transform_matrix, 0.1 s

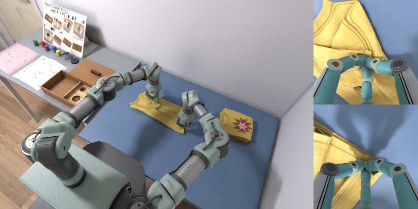R 589 -147 20, -2 -1 -100, -100 0 2, 3, tips 0 -11 143, 7 4 142, -7 4 142. L 669 104 28, 1 0 -100, 100 -2 1, 0, tips 0 6 142, 7 -1 143, -7 -2 143. Base. Camera -24 -304 1016, 53 30 -79, 50 -86 1
right matrix: 0.003 -1.000 -0.019 0.589 -1.000 -0.003 -0.006 -0.147 0.006 0.019 -1.000 0.020; gripper: 0.003; thumb: 0.000 -0.011 0.143; index: 0.007 0.004 0.142; middle: -0.007 0.004 0.142
left matrix: 0.020 1.000 0.008 0.669 1.000 -0.020 0.002 0.104 0.002 0.008 -1.000 0.028; gripper: 0.000; thumb: 0.000 0.006 0.142; index: 0.007 -0.001 0.143; middle: -0.007 -0.002 0.143
base: 0.000 0.000 0.000

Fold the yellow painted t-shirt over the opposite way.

right gripper: 0.010; thumb: 0.000 0.007 0.132; index: -0.015 -0.008 0.126; middle: 0.014 -0.008 0.126
left matrix: 0.112 0.994 0.007 0.669 0.994 -0.112 0.001 0.103 0.002 0.006 -1.000 0.038; gripper: 0.015; thumb: 0.000 -0.007 0.133; index: -0.017 0.010 0.124; middle: 0.017 0.009 0.124
